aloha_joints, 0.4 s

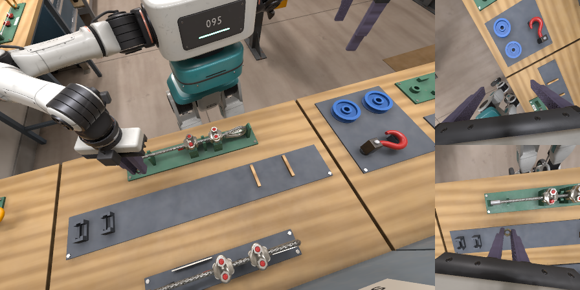R joints 121 71 -109 113 -78 97 -117, 394 -353 146, 1 -2 -100, 38 93 -1, 18. L joints 144 66 -105 110 -56 115 -70, 326 327 300, 0 0 -100, 88 -47 0, 128. Torso joints 342. Base. Camera 683 -216 646, -46 16 -87, 42 91 -5
[2.518, 1.158, -1.834, 1.923, -0.981, 2.003, -1.215, 1.00, 2.118, 1.243, -1.897, 1.969, -1.354, 1.689, -2.044, 0.14, 0.342, 0.000, 0.000, 0.000]

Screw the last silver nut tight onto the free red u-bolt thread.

[2.517, 1.160, -1.834, 1.927, -0.982, 2.000, -1.214, 1.00, 2.082, 1.025, -1.837, 2.140, -1.259, 1.581, -2.196, 0.00, 0.343, 0.000, 0.000, 0.000]
